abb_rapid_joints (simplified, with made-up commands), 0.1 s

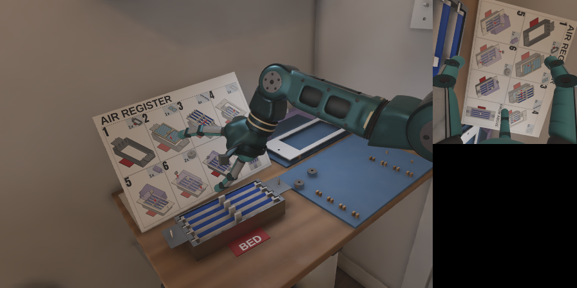R joints -24 3 99 20 -83 12, 489 243 161, 72 45 -52, 64 -15 75, 148, tips 0 -85 152, 73 42 152, -73 42 152. Torso joints 841. Base. Camera -96 422 525, 83 -27 -49, -37 -92 -12
MoveAbsJ [-24.1,2.8,99.1,20.3,-82.9,11.8], v10, fine, tool0;
g_MoveTo 147.8;
Set_thumb [0.0,-85.5,151.7];
Set_index [73.2,42.3,152.0];
Set_middle [-73.0,42.1,152.4];
Set_torso [841.1];
Set_base [0.0,0.0,0.0];

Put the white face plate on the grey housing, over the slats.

MoveAbsJ [-22.2,1.0,100.7,14.6,-79.7,-8.8], v300, fine, tool0;
g_MoveTo 146.7;
Set_thumb [0.0,-82.5,152.7];
Set_index [69.2,40.3,154.0];
Set_middle [-68.0,39.1,154.4];
